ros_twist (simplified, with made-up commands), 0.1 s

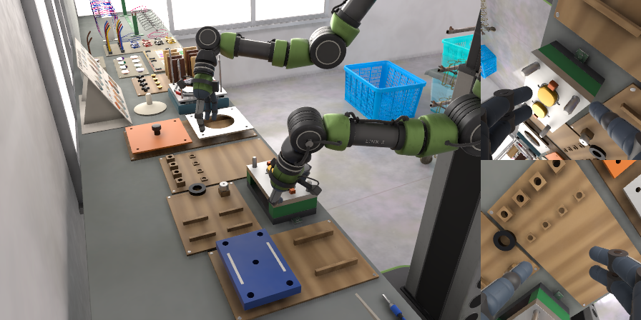R 606 -396 166, 0 0 -100, -57 -82 0, 61, tips 0 -40 146, 12 39 146, -12 38 146. L 499 -28 129, -33 -53 -78, 80 28 -53, 61, tips 0 40 146, 12 -39 146, -12 -39 147. Base. Camera 888 746 737, -28 -81 -52, -94 34 -3

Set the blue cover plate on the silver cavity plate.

right_twist: {linear: {x: 0.000, y: 0.000, z: 0.000}, angular: {x: 0.00, y: 0.00, z: 0.00}}
right_gripper: {position: 0.062}
right_thumb: {thumb_x: 0.000, thumb_y: 0.000, thumb_z: 0.000}
right_index: {index_x: 0.000, index_y: 0.000, index_z: 0.000}
right_middle: {middle_x: 0.000, middle_y: 0.000, middle_z: 0.000}
left_twist: {linear: {x: 0.029, y: 0.047, z: -0.002}, angular: {x: -0.14, y: 0.81, z: 0.88}}
left_gripper: {position: 0.062}
left_thumb: {thumb_x: 0.000, thumb_y: 0.000, thumb_z: 0.000}
left_index: {index_x: 0.000, index_y: 0.000, index_z: 0.000}
left_middle: {middle_x: 0.000, middle_y: 0.000, middle_z: 0.000}
cmd_vel: {linear: {x: 0.000, y: 0.000}, angular: {z: 0.00}}
